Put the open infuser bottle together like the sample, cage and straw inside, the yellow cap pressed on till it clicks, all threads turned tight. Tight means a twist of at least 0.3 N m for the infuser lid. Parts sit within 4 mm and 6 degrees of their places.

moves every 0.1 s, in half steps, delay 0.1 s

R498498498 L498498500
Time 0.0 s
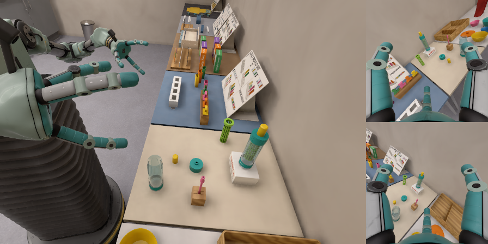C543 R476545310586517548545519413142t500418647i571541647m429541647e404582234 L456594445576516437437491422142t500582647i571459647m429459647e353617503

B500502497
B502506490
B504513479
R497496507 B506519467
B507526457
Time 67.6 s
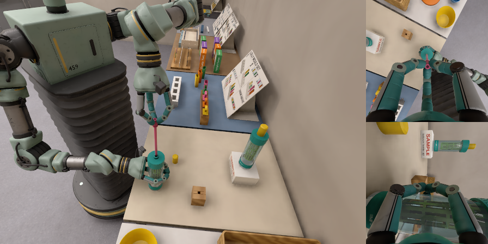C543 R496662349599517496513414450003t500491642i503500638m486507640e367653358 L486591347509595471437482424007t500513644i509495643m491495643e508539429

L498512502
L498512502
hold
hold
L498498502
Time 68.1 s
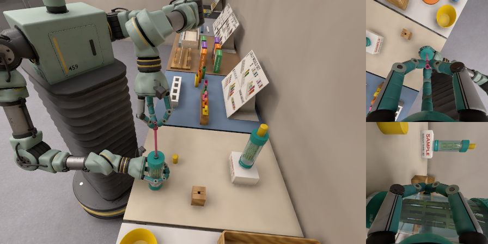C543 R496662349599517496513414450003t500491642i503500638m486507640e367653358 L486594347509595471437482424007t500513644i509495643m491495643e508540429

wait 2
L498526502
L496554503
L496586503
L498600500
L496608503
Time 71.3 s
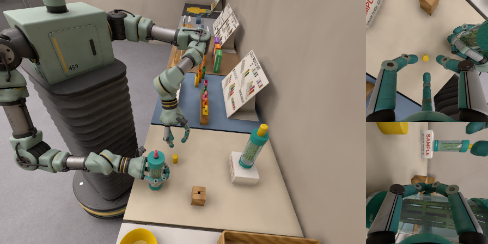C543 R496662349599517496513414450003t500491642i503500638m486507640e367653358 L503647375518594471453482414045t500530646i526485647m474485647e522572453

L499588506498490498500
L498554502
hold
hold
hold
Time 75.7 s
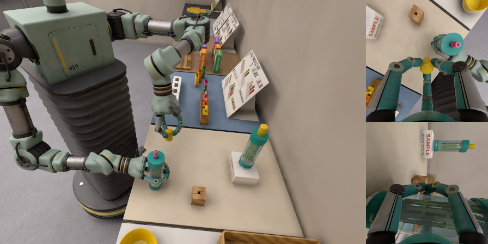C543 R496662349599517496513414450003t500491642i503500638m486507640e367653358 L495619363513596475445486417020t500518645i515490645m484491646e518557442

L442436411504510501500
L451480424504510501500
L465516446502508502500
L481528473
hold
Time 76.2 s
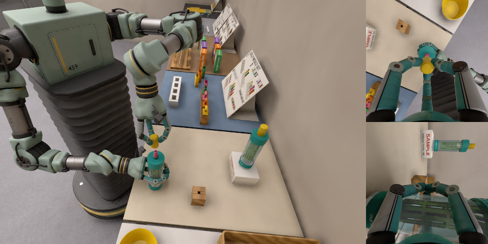C543 R496662349599516496513414450003t500491642i503500638m486507640e367653358 L484612346510597478440488421020t500518645i516491645m485491645e508550424

hold
hold
hold
hold
hold
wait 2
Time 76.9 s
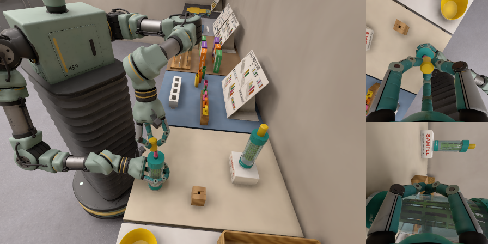C543 R496662349599517496513414450003t500491642i503500638m486507640e367653358 L484614346510597477440487421020t500518645i516491645m485491645e508552423

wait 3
L507500505503500504500
L513508506503500506500
L513522506503500506500
L507536505
L501544504
L498544502
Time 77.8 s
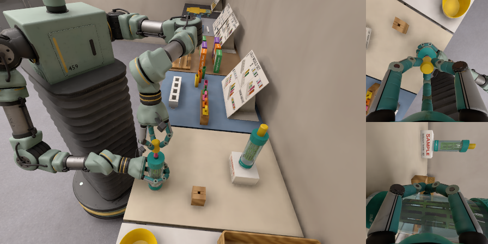C543 R496662349599517496513414450003t500491642i503500638m486507640e367653358 L486617346507597479440487421020t500518645i516491645m485491645e509555424

L498534500
L496526501
L498518502
L496518503
L498518502
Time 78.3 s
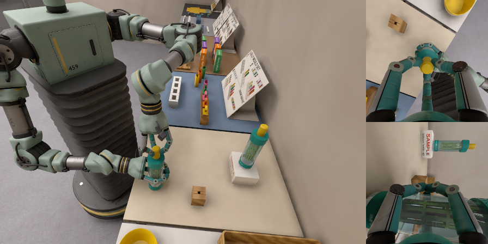C543 R496662349599517496513414450003t500491642i503500638m486507640e367653358 L486625346507598479440487421020t500518645i516491645m485491645e509560423

L498518502
hold
hold
L500500502t500475486i470520475m531516476
L501492504
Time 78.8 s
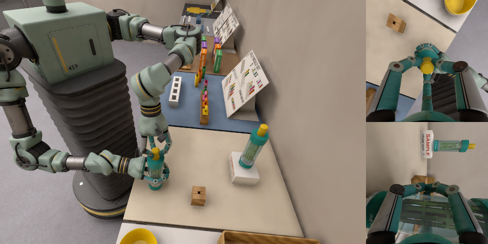C543 R496662349599516497512414450003t500491642i503500638m486507640e367653357 L486627346507597478440487421020t500518645i516492645m485492645e509561423

L501490504
hold
L498492502
hold
hold
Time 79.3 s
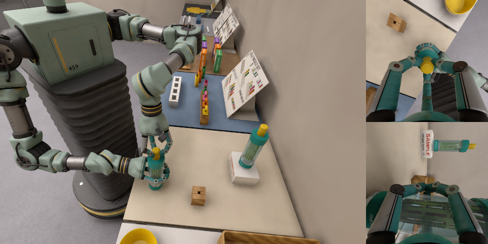C543 R496661349599516496513414450003t500491642i503500638m487507640e367653358 L486626346507598479440487421020t500518645i516492645m485492645e509560423

hold
Ri482491486m526485485 Lt500481490i476515483m524513484
Rt500505497i495498497m514492496 L498494502500498500500t500493498i491506496m509505496
Rt500476505i523515508m487508506 L498494502t500501500i501500500m499500500
Rt500456505i538524509m467519506 L498490502
R500498502498500500500t500458503i544529506m465521503 L495466507t500501499i501500499m499500499
Rt500471499i533520500m473516500 L493438516497502496500t500502499i501499499m499499499
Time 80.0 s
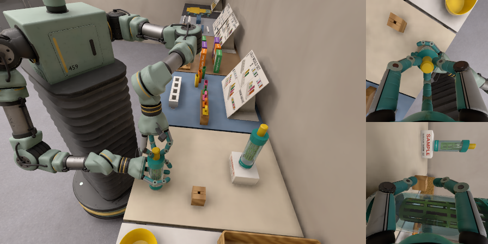C543 R496662349599517496513414450059t500459648i529516647m466519647e367653358 L486626346507598479441487420025t500521646i518490646m483491646e509560423

Rt500490499i515509499m489506499 L479420549491502494500t500508500i507496500m493495500
Rt500498500i504502500m498501500 L466422580486502490500t500518501i515491501m484490501
Ri499499500 L460436591484500491500t500521501i519488501m480488501
R499496504498500500500 L466452580486498492500t500515501
L479472549491498496500m491495500
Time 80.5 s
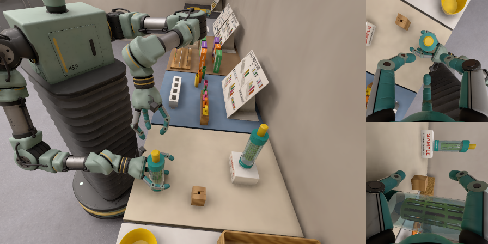C543 R496662349599517496513414451099t500443647i550529647m450529646e368653358 L481611358512595471439484422063t500541646i534481646m467481646e513550432

L490486522t500503500
hold
R494498499t500495500i504503500m496502500
R468492502
R438486504502500500500
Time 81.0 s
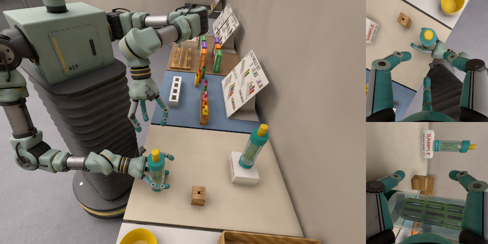C543 R496662349598517496513414452103t500440647i551530647m448530647e368653358 L479608362513594468440482422074t500545646i539478646m461478646e514548436

R409482505
R395480506
R385478506
R383474506502500498500
R399468503
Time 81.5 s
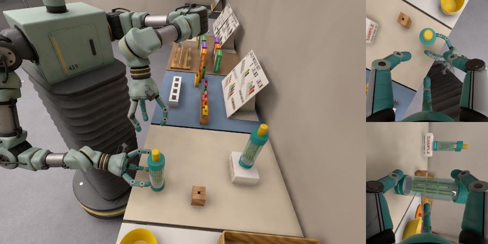C543 R475658350598517496513414451107t500438647i553531647m447531647e350652358 L479608363513594468440482422075t500546646i539478646m461478646e514548436

R423464504
R456470504
hold
hold
hold
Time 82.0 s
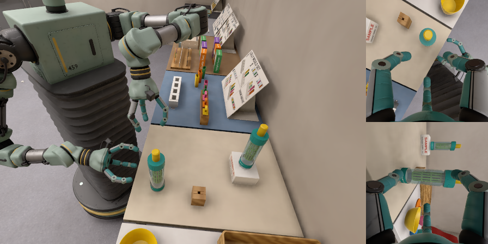C543 R462653350599516496512414450107t500438647i553531647m447531647e334648358 L479608362513594468440482422075t500546646i539478646m461478646e514548436

hold
hold
hold
hold
L499496504
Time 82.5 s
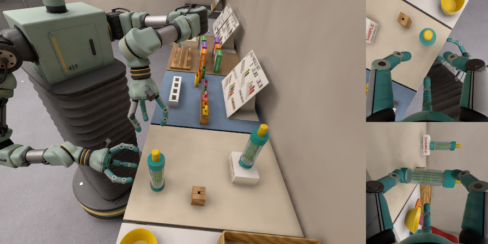C543 R463653350599516496512414450107t500438647i553531647m447531647e334648358 L479608362513594468440482422075t500546646i539478646m461478646e514548436

hold
hold
hold
hold
hold
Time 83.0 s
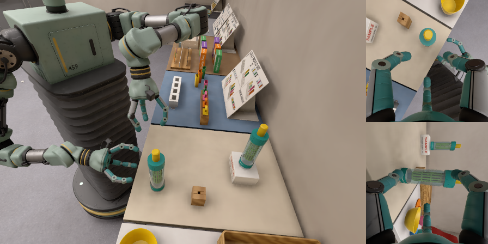C543 R463653350599516496512414450107t500438647i553531647m447531647e334648358 L479608363513594468440482422075t500546646i539478646m461478646e514548436

done
